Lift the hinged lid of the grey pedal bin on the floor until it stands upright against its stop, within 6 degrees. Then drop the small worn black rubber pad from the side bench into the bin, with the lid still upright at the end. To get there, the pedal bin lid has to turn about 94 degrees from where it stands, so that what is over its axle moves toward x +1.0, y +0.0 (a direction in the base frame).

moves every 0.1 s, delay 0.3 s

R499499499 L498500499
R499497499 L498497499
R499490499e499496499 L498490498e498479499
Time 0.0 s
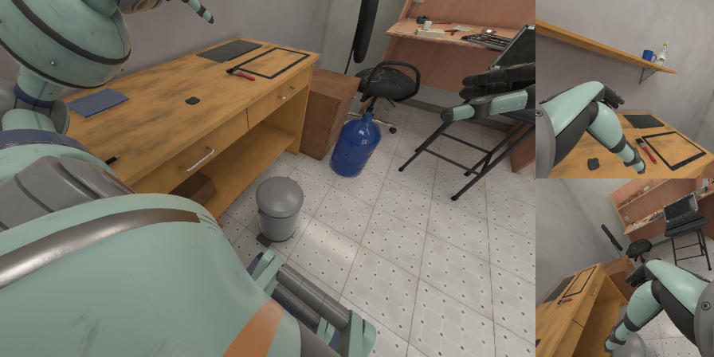C551 R563526311437550560571505570096t515488623i521606624m504606625r487607622e628550225 L459511385537553576569539439096t515512623i521394624m504394625r487393622e389542325

R499482499e499487499 L498482498e498471499
R499475498e499481499 L498475498e498465499
R499473498e499480501 L498474498e498462499
R499472499e499479502 L498473499e498460499
R499475499e499481501 L498476499e498463499
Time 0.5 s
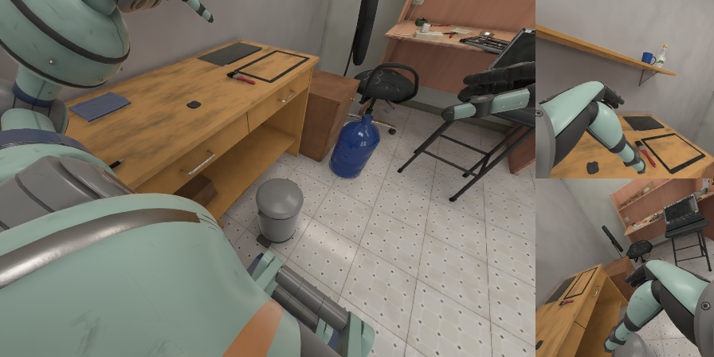C551 R563526310437550560571505570096t515488623i521606624m504606625r487607622e628549225 L459511385537553576569539439096t515512623i521394624m504394625r487393622e388541325

R499479499e499484499 L498479498e498468499
R499482499e499487498 L498482498e499472499
R498487499e499491497 L498487498e499477500
hold
R499499499
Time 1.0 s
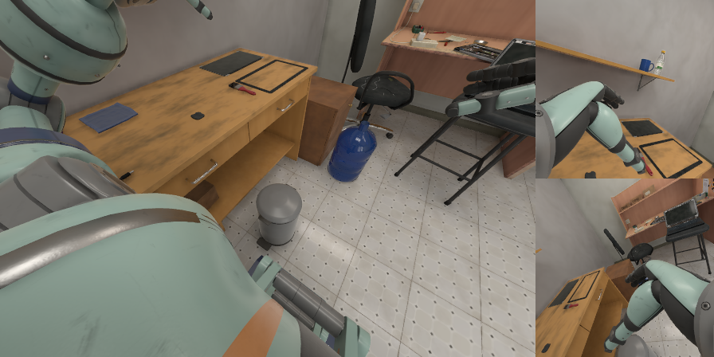C551 R563525310437550560571505570096t515488623i521606624m504606625r487607622e628549226 L459510385537553576569539439096t515512623i521394624m504394625r487393622e388540325

hold
hold
hold
hold
Li499500500m500508500r500502501
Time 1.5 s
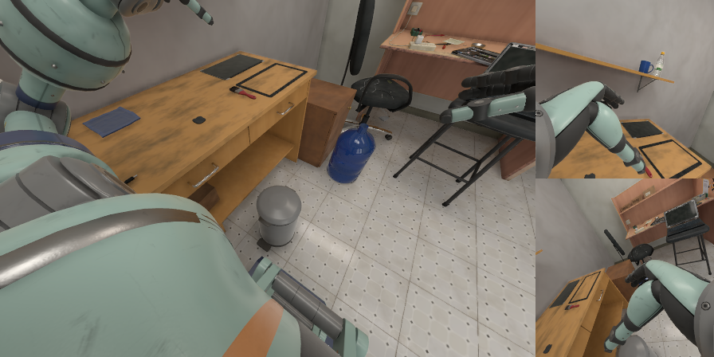C551 R563527310437550560571505570096t515488623i521606624m504606625r487607622e628550225 L459512385537553576569539439096t515512623i521394624m504394625r487393622e388542325

Li497500500m500530494r500525500
Li495500500m501553474r501555484
Li495500500m502552453r502560458
Lm502531457r503539446
Lm501510474r502512463
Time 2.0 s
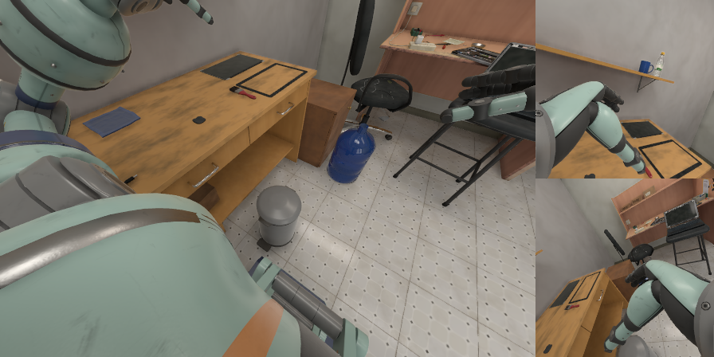C551 R563527310437550560571505570096t515488623i521606624m504606625r487607622e628550225 L459512385537553576569538439087t515512623i518395624m504425618r488420621e388542325

Lr501502483
Lr500501495
Lr500501497
hold
hold
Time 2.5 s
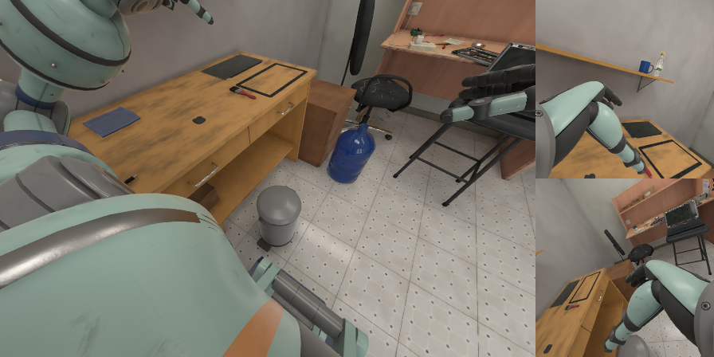C551 R563527310437550560571505570096t515488623i521606624m504606625r487607622e628550225 L459512385537553576569539439072t515512623i515395624m506456575r490460568e388542325

hold
hold
hold
hold
hold
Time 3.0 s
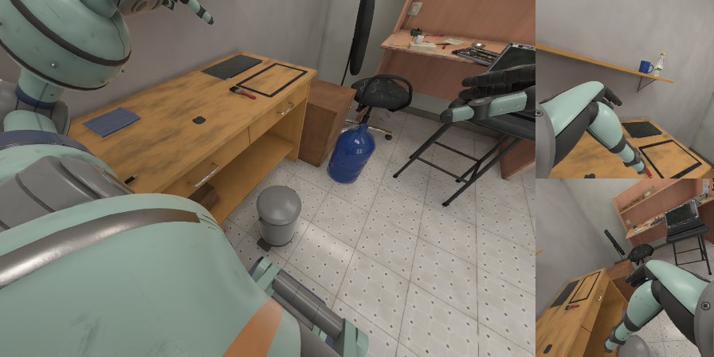C551 R563527310437550560571505570096t515488623i521606624m504606625r487607622e628550225 L459512385537553576569539439072t515512623i515395624m506456575r490460566e388542325

hold
hold
hold
hold
hold
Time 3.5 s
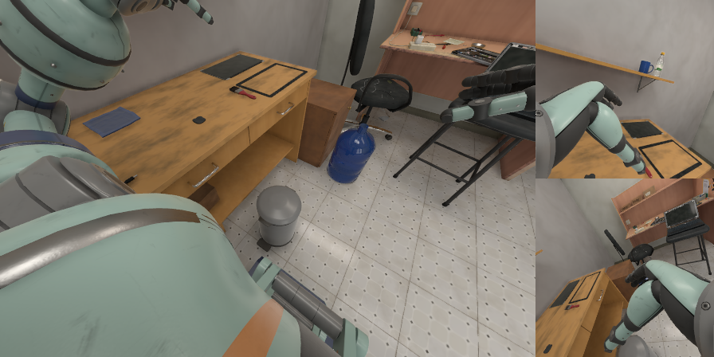C551 R563527310437550560571505570096t515488623i521606624m504606625r487607622e628550225 L459512385537553576569539439072t515512623i515395624m506456575r490460566e388542325

hold
hold
hold
hold
L501506504500501501500t500497501i500509502
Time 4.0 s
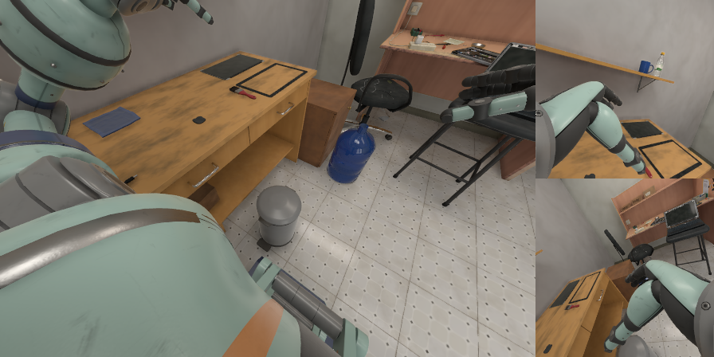C551 R563527310437550560571505570096t515488623i521606624m504606625r487607622e628550225 L459512385537553576569539439072t515512623i515395624m506456575r490460566e388542325

L504514509501503503500t500494502i500512502
L507524515501506504500t500491501i500514500
L509532519501508506500t500489501i500511494
L510539519501509508500t500490499i500506496
L511544517501511509500t500491496i500503495e500524491
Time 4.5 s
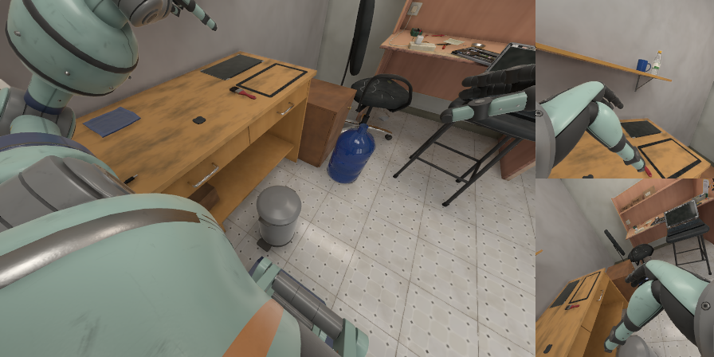C551 R563527310437550560571505570096t515488623i521606624m504606625r487607622e628550225 L461518389539554575565541436060t515507625i515407626m506456575r490460566e389548325

L510548513501513510500t500493495i500501499e498524486
L508550507500514511500t500491501i501511496m500500498r500500499
L506549500499514511500t500503502i500501498m500500499r499500500
L504548494499514511500t500501498r499500500e495517480
L502546487499514511500t500495497i500501500r500499500e492512477
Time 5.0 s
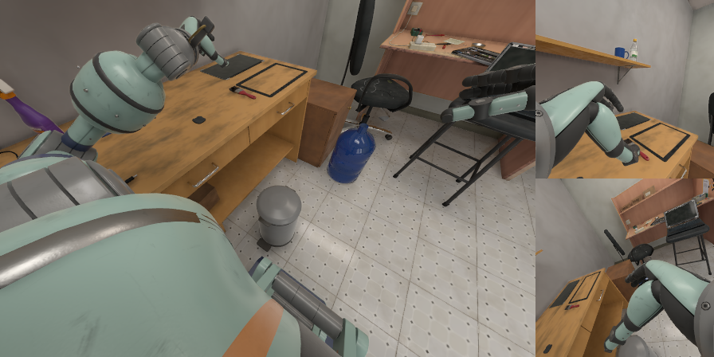C551 R563526310437550560571505570096t515488623i521606624m504606625r487607622e628550225 L468542398544561566542551425041t515492621i515416619m506456574r490460566e389567316

L501545481499514511500t501483499i501513498m500500497r501499497e491508476
L500544476499513511500t499501498i499498500m500500501r501500500e491505476
L499544474499512510500t498505496e491503476
L498543472499512509500t498508496i499490501e492501477
L498543470500511509500t500503497e493500478
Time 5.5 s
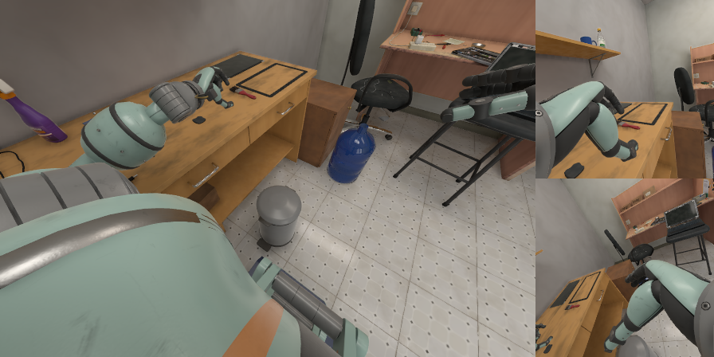C551 R563527310437550560571505570096t515488623i521606624m504606625r487607622e628550225 L470569390545572553509555417028t516483621i516425617m506456572r490459564e384576298

L499542470500510508500
L500542470500509508500
L500543470501509507500
L501544471501508506500
L502545473501507506500
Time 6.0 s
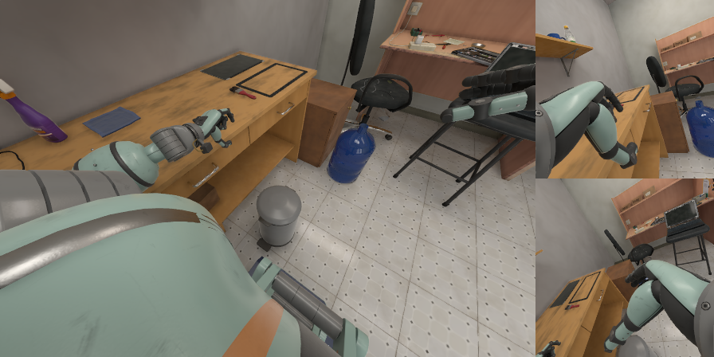C551 R563527310437550560571505570096t515488623i521606624m504606625r487607622e628550225 L470593374542579545484555418041t515491617i515415618m506456575r490460566e379578280

L503545474502507505500
L504547475503506504500
L505548477503505504500
L507548480504505503500
L508548482504505502500
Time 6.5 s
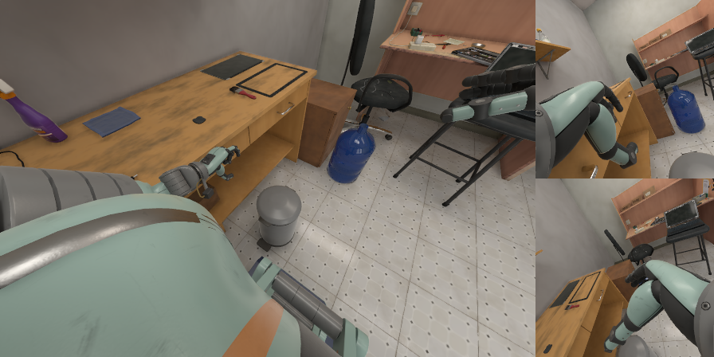C551 R563527310437550560571505570096t515488623i521606624m504606625r487607622e628550225 L472618360539581543468556424041t515492617i515415618m506456575r490460566e383585263

L509550485504504502500
L511550487505503501500
L512550489506503500500
L513550492506503500500
L514551495506502500500
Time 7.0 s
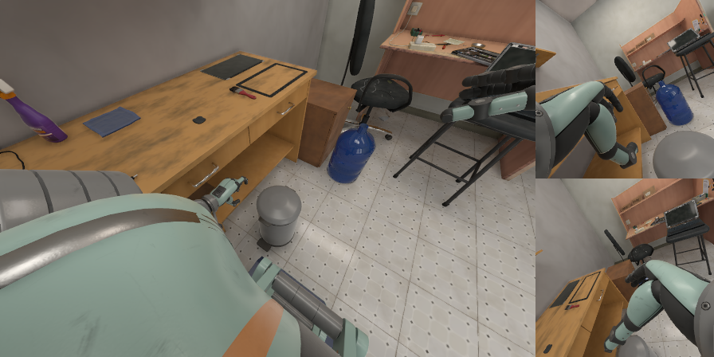C551 R563527310437550560571505570096t515488623i521606624m504606625r487607622e628550225 L477645352539579547460561432041t515492617i515415618m506456575r490460566e399599249

L515550496506501499500e553528502
L515545498505501498500e551524508
L514539499505501499500
L510530500504501499500
L506520500
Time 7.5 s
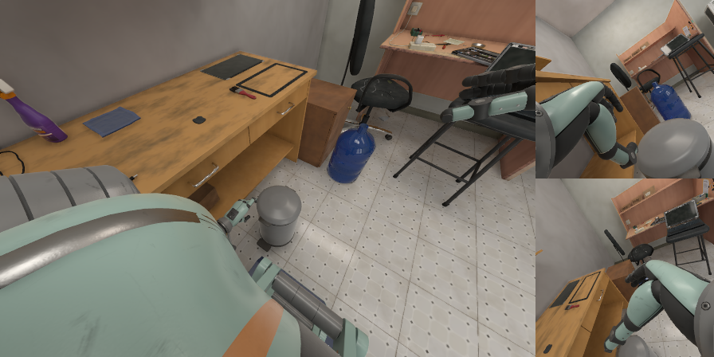C551 R563527310437550560571505570096t515488623i521606624m504606625r487607622e628550225 L484670350542573555458568440041t515492617i515415618m506456575r490460566e420611245

L503510500501500500500
hold
L499499499
hold
hold
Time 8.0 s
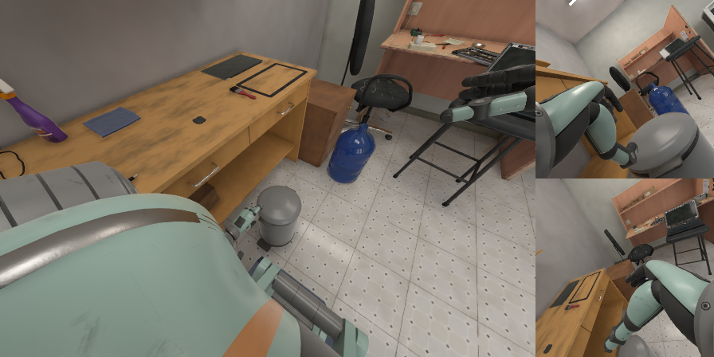C551 R563527310437550560571505570096t515488623i521606624m504606625r487607622e628550225 L488682351543569558459572445041t515492617i515415618m506456575r490460566e435617249

hold
L499499499
hold
hold
L499499500
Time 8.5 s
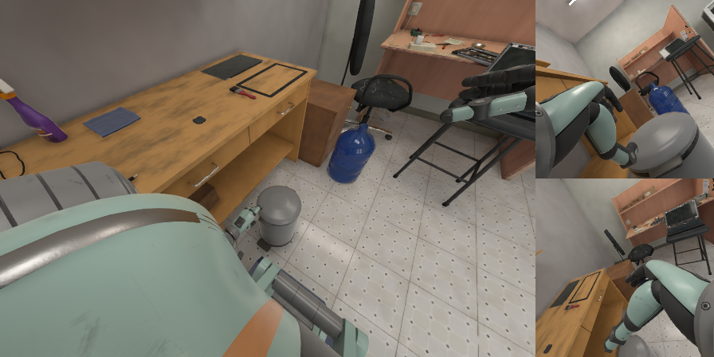C551 R563527310437550560571505570096t515488623i521606624m504606625r487607622e628550225 L488682351543569558458572445041t515492617i515415618m506456575r490460566e434617249

hold
hold
R499501499e499507500 L500502499e502505505
R499508499e499513500 L500508499e502511505
R499516499e499521500 L500516499e503518505
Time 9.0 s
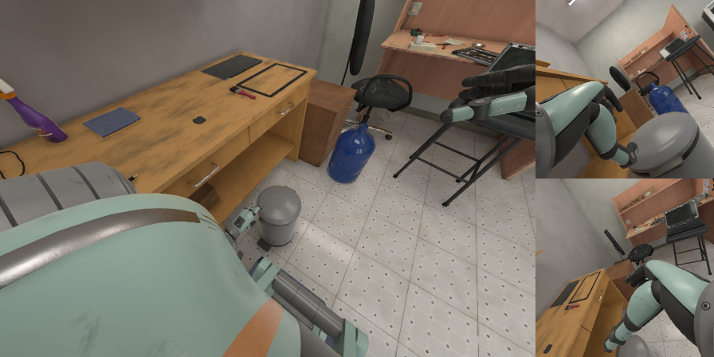C551 R563527310437550560571505570096t515488623i521606624m504606625r487607622e628550225 L488681351543569558458572445041t515492617i515415618m506456575r490460566e434617249

R498520499e499526499 L500521500e503522506
R498520499e499526500 L499521500e502523506
R499515499e499522501 L499515499e500520504
R499507498 L500507499e501512503
hold
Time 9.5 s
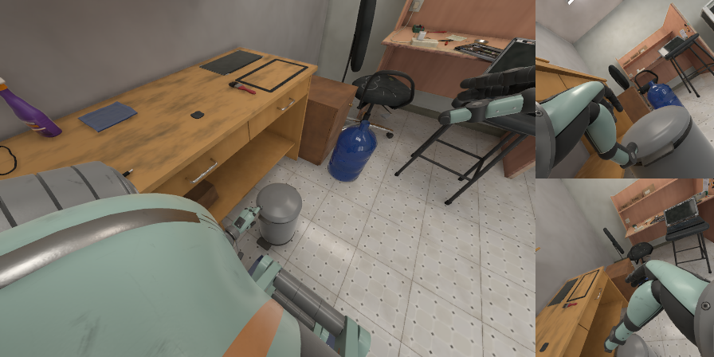C551 R563527310437550560571505570096t515488623i521606624m504606625r487607622e628550225 L488682351543569558458572445041t515492617i515415618m506456575r490460566e435617250

hold
hold
hold
L502506501500500499500
L504514502501500498500
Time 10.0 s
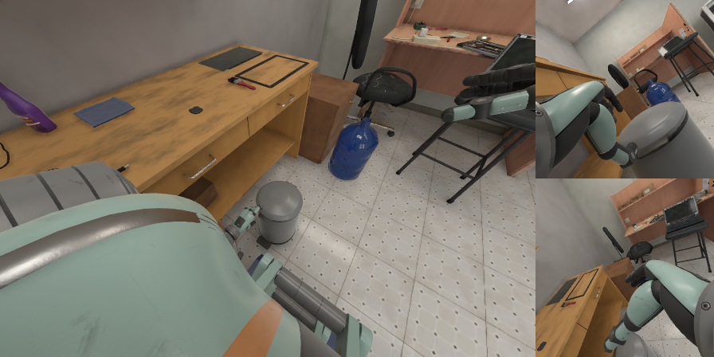C551 R563526310437550560571505570096t515488623i521606624m504606625r487607622e628550225 L488681351543569558458572445041t515492617i515415618m506456575r490460566e434617249

L507521504502499498500
L509526505503499498500
L511527506503499498500
L512526507503499498500
L513519511502500498500
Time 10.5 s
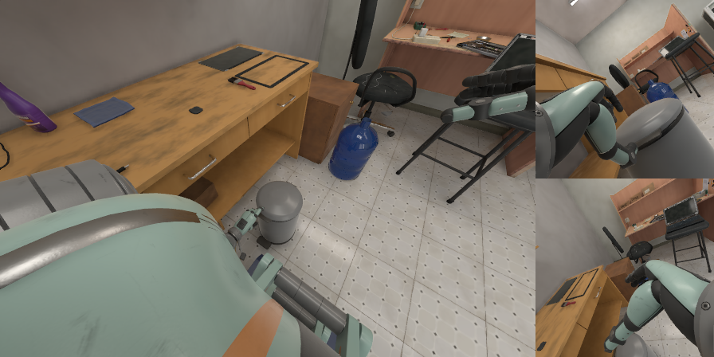C551 R563527310437550560571505570096t515488623i521606624m504606625r487607622e628550225 L491690353544566561461575447041t515492617i515415618m506456575r490460566e442619257

L514510516
L512503515
L509499511
L504495506
L501490502
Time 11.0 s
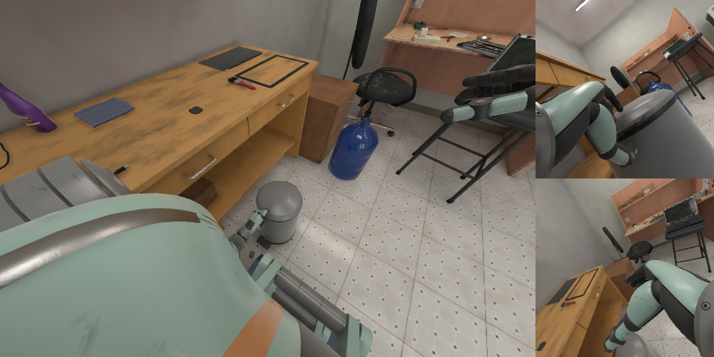C551 R563527310437550560571505570096t515488623i521606624m504606625r487607622e628550225 L497699361546563563463578449041t515492617i515415618m506456575r490460566e453620276

L499484499
L500478501
L500473503
L502467504499499501500
L504461506
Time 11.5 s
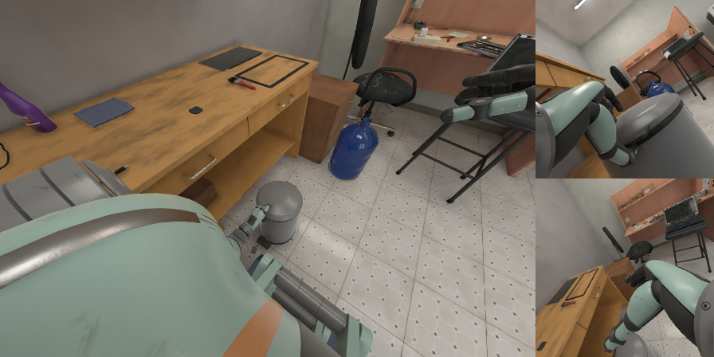C551 R563527310437550560571505570096t515488623i521606624m504606625r487607622e628550225 L499693363545563563463577448041t515492617i515415618m506456575r490460566e450621270

L506457510
L508455514500500500500
L511455518500500501500t499498500
L514456523500500501500
R499499500 L516458525
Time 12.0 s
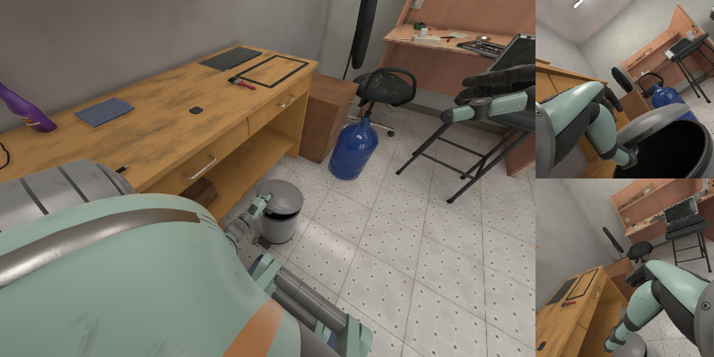C551 R563527310437550560571505570096t515488623i521606624m504606625r487607622e628550225 L501675366544565562463576447042t516493617i515415618m506456575r490460566e443620260

L518460527500500500500
L519462529499500501500
L520466531
L522469532t499499500
L524472534499500501500
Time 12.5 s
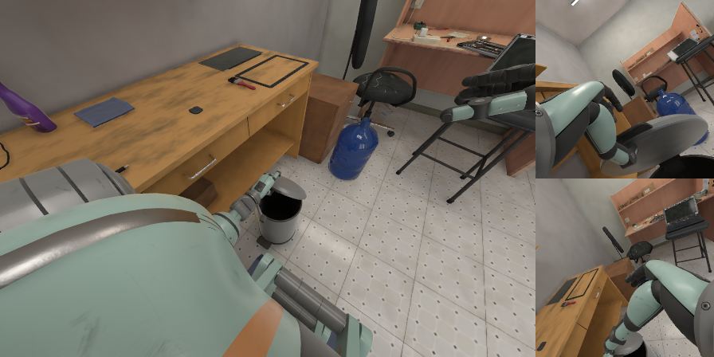C551 R563527311437550560571505570096t515488623i521606624m504606625r487607622e628550225 L510652378543567560462574445041t515492617i515415618m506456575r490460566e435619266

L525476535
L524480535
L524483533499501500500
L522487530
L519491527499500501500
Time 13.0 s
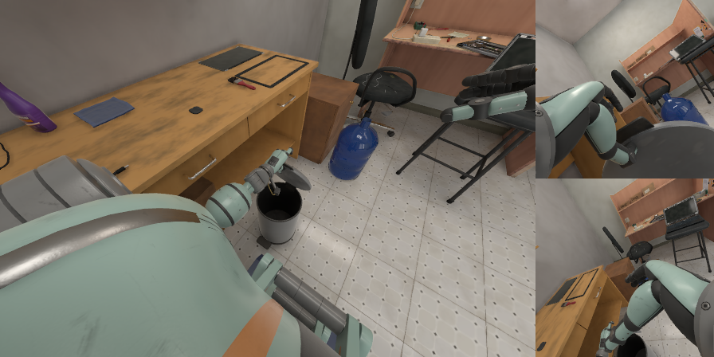C551 R563526310437550560571505570096t515488623i521606624m504606625r487607622e628550225 L523638396542569559460573444041t515491617i515415618m506456575r490460566e436617289

L517494522
L514496518t500500499
L511498513
L507498509499500500500t501501500
L503498504
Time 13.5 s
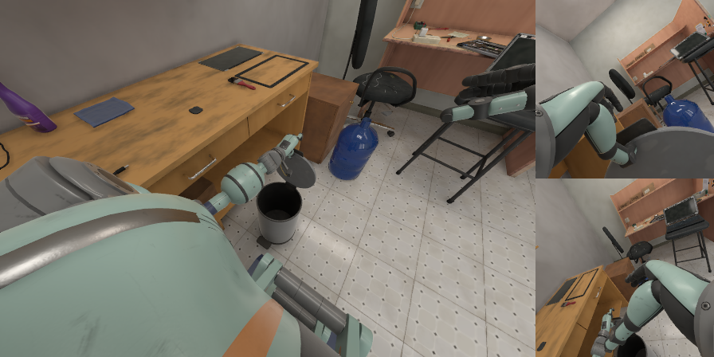C551 R563527310437550560571505570096t515488623i521606624m504606625r487607622e628550225 L534633413542570558459571443040t514491617i515415618m506456575r490460566e448611309

hold
hold
hold
L500499500
L501499502
L502499503
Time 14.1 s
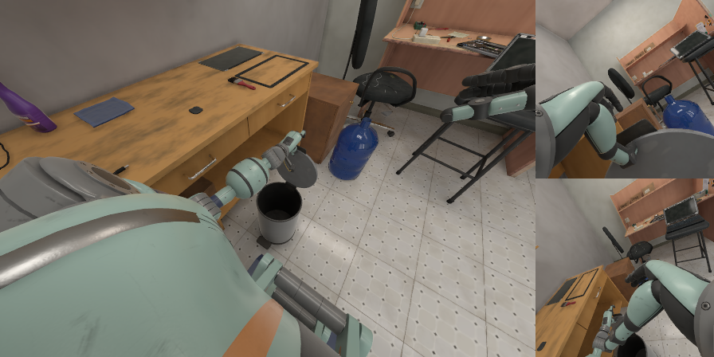C551 R563526310437550560571505570096t515488623i521606624m504606625r487607622e628550225 L536632415542571557459571442041t515492617i515415618m506456575r490460566e450609312

L503499503
R499500499 L499499498t500499500
hold
hold
hold
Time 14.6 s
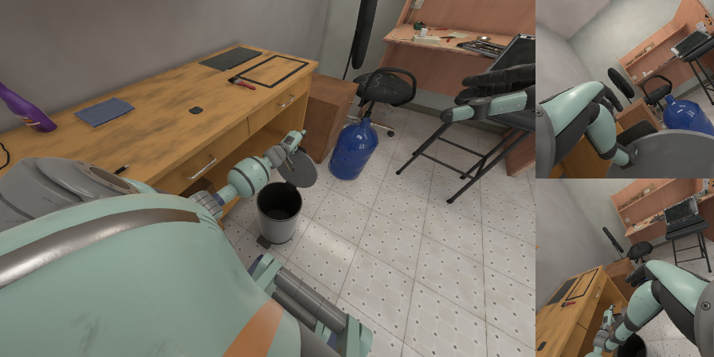C551 R563527310437550560571505570096t515488623i521606624m504606625r487607622e628550225 L537632416541571557459570442042t515493617i515415618m506456575r490460566e451609313

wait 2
R499497499 L499497499
R499492499e499498500 L499493499e508491505
R499485499e499491499 L499485499e509483504
R499478499e499484499 L499477499e509477505
R499474498e499481501 L499473498e506475506
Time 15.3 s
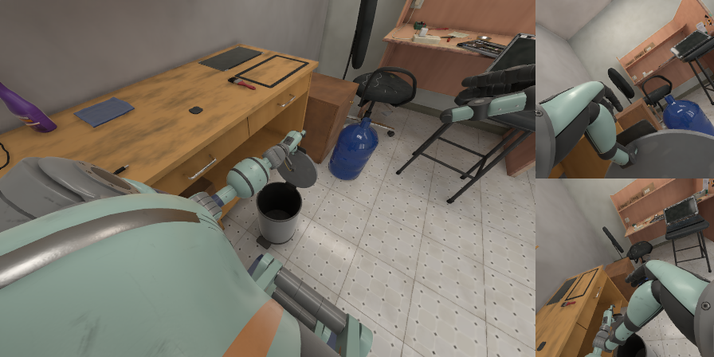C551 R563526310437550560571505570096t515488623i521606624m504606625r487607622e628549225 L537632416541571557459571442041t515492617i515415618m506456575r490460566e451608312

R499474498e499480502 L499473499e506475506
R499477499e499483501 L499477500e508476505
R499479499e499485500 L499480500e509477505
R499479499e499485500 L499480499e509477505
R498478499e499484500 L499478499e508477505
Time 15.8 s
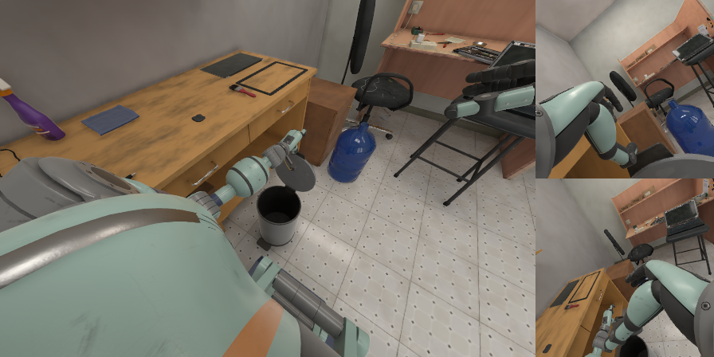C551 R563525310437550560571505570096t515488623i521606624m504606625r487607622e628549226 L537631416542571557459571442041t515492617i515415618m506456575r490460566e450609313

R498479499e499485500 L499479499e509477505
R498484499e499489498 L499484499e511478503
R499492499e499496497 L499491498e513484502
hold
hold
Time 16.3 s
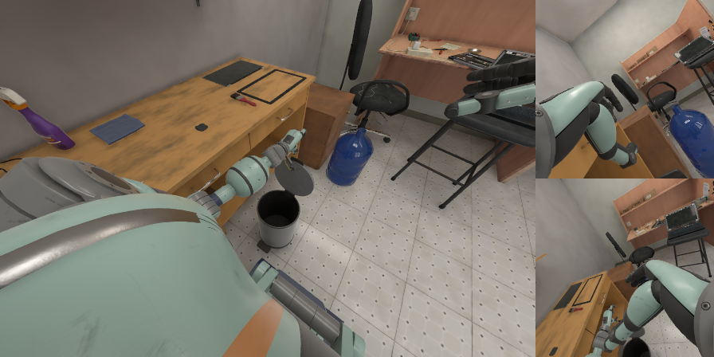C551 R563525310437550560571505570096t515488623i521606624m504606625r487607622e628548226 L537631416542571557459571442041t515492617i515415618m506456575r490460566e450608313

hold
hold
L493497493
L485496488499498499500
L475492492497494497500
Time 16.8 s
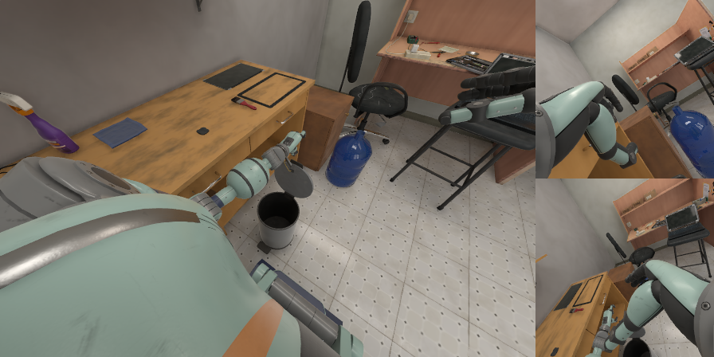C551 R563527310437550560571505570096t515488623i521606624m504606625r487607622e628550225 L537633416541571557459571442041t515492617i515415618m506456575r490460566e451609311

L468486499494490494500
L463482504492488491500
L460480505492486491500
L459479505492486491500
L458478504491486490500
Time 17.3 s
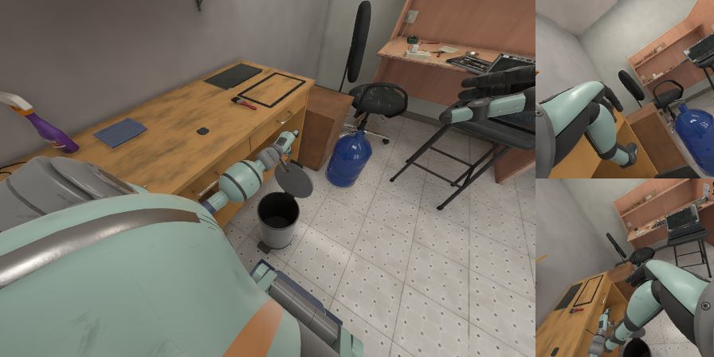C551 R563527310437550560571505570096t515488623i521606624m504606625r487607622e628550225 L525629413540572557470569434041t515492617i515415618m506456575r490460566e442612305

L455476503491486490500
L454476501492486491500e494500499
L453476500492486491500e494499500
L453476499492486490500e495499501
L451477498492486490500e495498501
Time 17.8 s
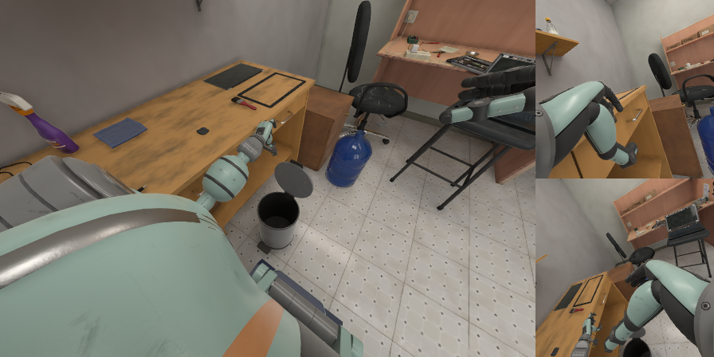C551 R563527310437550560571505570096t515488623i521606624m504606625r487607622e628550225 L502617415539574555501559419041t515492617i515415618m506456575r490460566e436613300

L449480496492485491500e496498501
L448482495492485491500
L448486494492486491500
L448490494492485491500
L448494494492485492500
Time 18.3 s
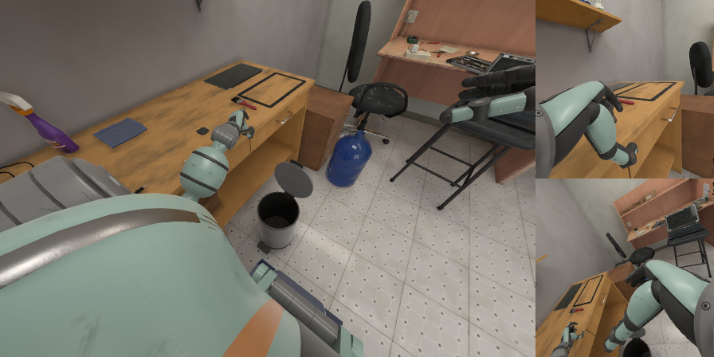C551 R563527310437550560571505570096t515488623i521606624m504606625r487607622e628550225 L476605414539575554533543416041t515492617i515415618m506456575r490460566e429612297

L448498494492485492500
L449501494492485492500
L451505495491485493500e499497508
L452508496491485493500e498496510
L455509497492486494500e500496511
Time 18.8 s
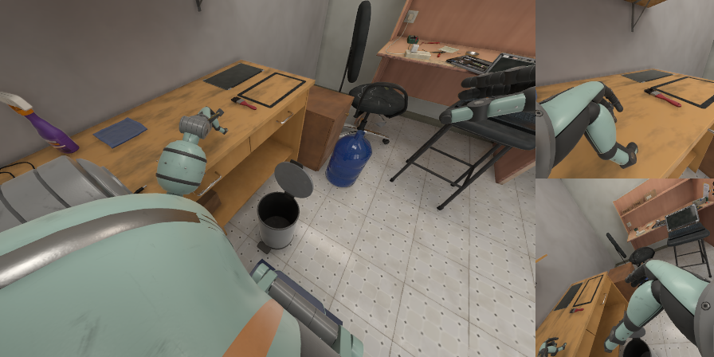C551 R563527310437550560571505570096t515488623i521606624m504606625r487607622e628550225 L447602411537577552561522424041t515492617i515415618m506456575r490460566e426612295

L461510497493487495500e501497511
L471508498494490496500
L481505498496494497500
L490502499498497499500
hold
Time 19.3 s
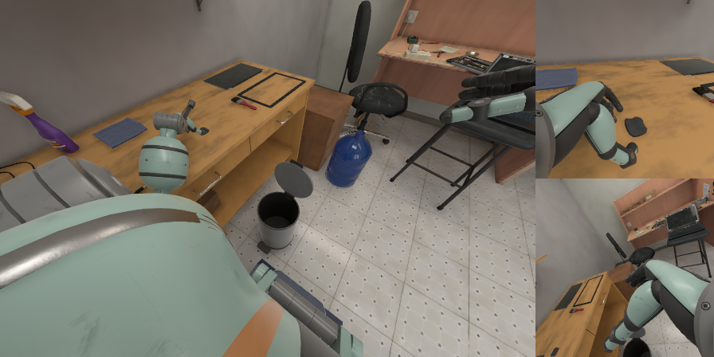C551 R563527310437550560571505570096t515488623i521606624m504606625r487607622e628550225 L424607410534580549580503440041t515492617i515415618m506456575r490460566e424611297

hold
hold
L504501505
L508502511500501500500
L512504517500502500500
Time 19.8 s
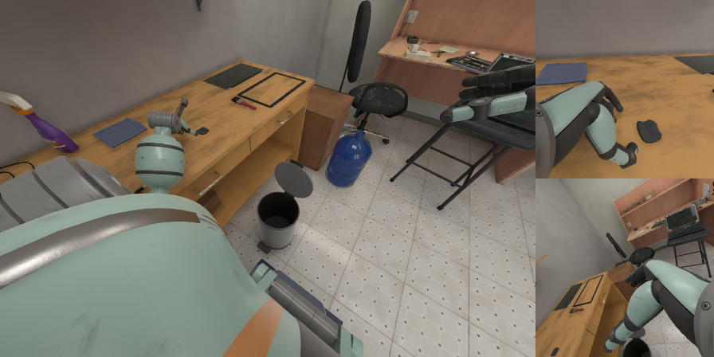C551 R563527310437550560571505570096t515488623i521606624m504606625r487607622e628550225 L420608410533581548583500443041t515492617i515415618m506456575r490460566e424610297

L514505519501502500500
L512506516
L508505510500501500500
L504503504
hold
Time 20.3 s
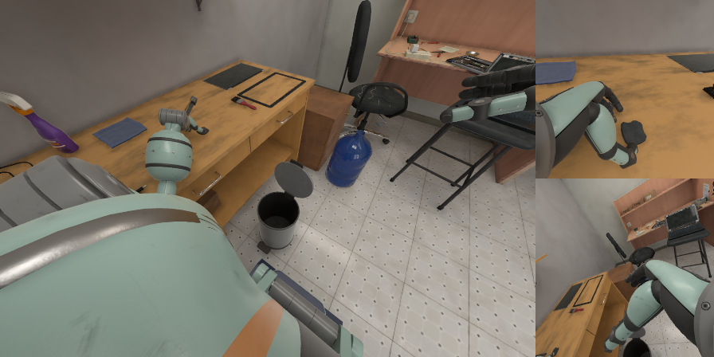C551 R563527310437550560571505570096t515488623i521606624m504606625r487607622e628550225 L426611418534581548581501442041t515492617i515415618m506456575r490460566e427609303

hold
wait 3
L499501499
L499503500
L499504500
L499504500
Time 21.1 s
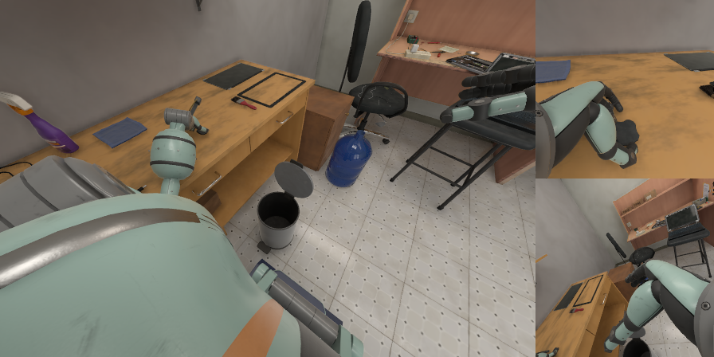C551 R563527310437550560571505570096t515488623i521606624m504606625r487607622e628550225 L427612420534581548581501441041t515492617i515415618m506456575r490460566e428609304

L499505499
L500506499
L500505499
L499505499
R499500499 L499499499
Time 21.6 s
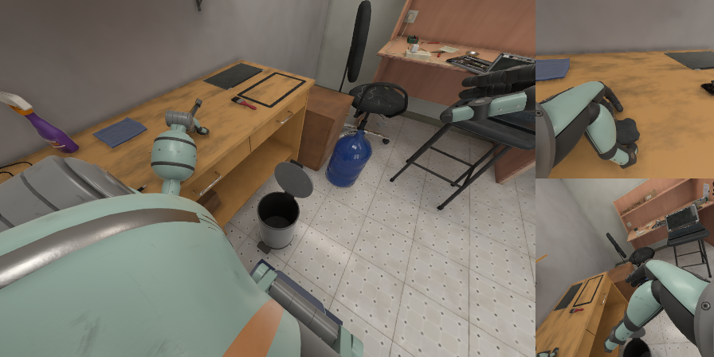C551 R563527310437550560571505570096t515488623i521606624m504606625r487607622e628550225 L427614420534581548581500441041t515492617i515415618m506456575r490460566e428609304

hold
hold
hold
hold
hold
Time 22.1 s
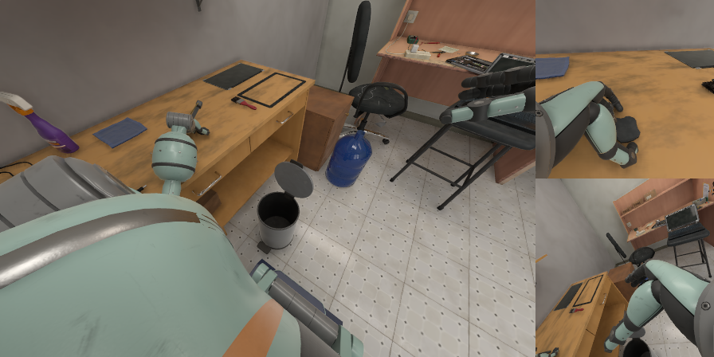C551 R563527310437550560571505570096t515488623i521606624m504606625r487607622e628550225 L427615420534581547581500441041t515491617i515415618m506456575r490460566e429609304

L500501500t500498497i500502497
L501502501t500495492i500505492
L501503501
L501503501t501495493i501504493
L500502500t501496496i501505496
L500501499t501495498i501505498
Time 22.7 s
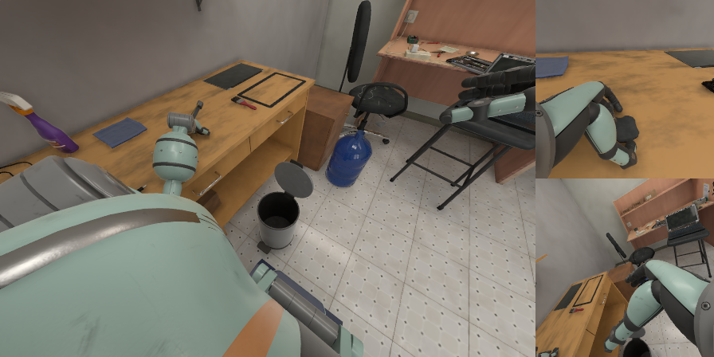C551 R563527310437550560571505570096t515488623i521606624m504606625r487607622e628550225 L428616421534581548581500441035t515488612i515419613m506456575r490460566e429609304

Lt501495499i501504500
Lt501495499i501505500
Lt500500499i500501500
Lt499498499i500504498m500500499
Lt500495499i501506498m500500497r500500497
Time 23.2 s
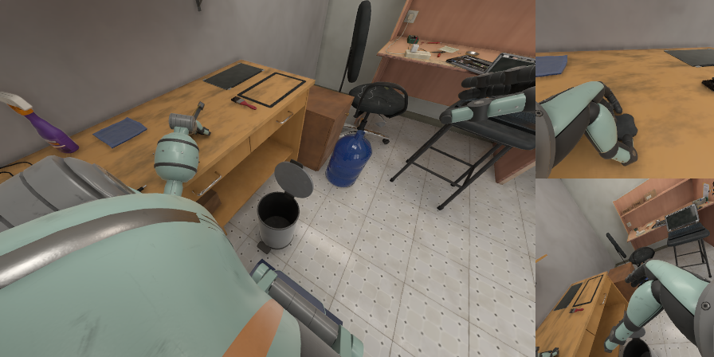C551 R563527310437550560571505570096t515488623i521606624m504606625r487607622e628550225 L428617421534581548581500441026t517482607i517425608m506456575r490460566e429609304

Lt500493499i501507498
Lm500500497
Lt500492498i501508497m500500497r500500497
L499498499i501508498m500500497
L500492499m500500497r500500497
